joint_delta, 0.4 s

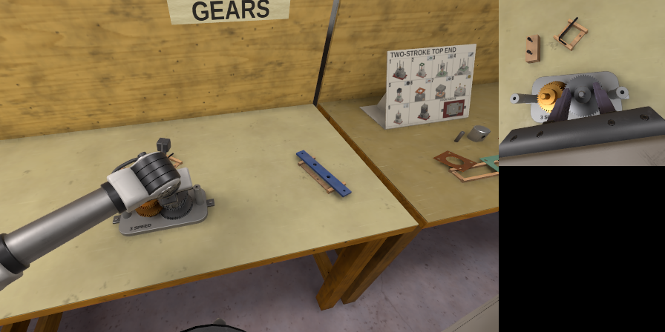R joints -70 95 87 136 118 74 -70, 705 2 86, 59 -2 -81, -3 -100 0, 42. Torso joints 598. Base. Camera 246 -32 555, 67 -28 -68, -39 -92 0

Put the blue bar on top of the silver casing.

R499507484499482504504514 B500500500
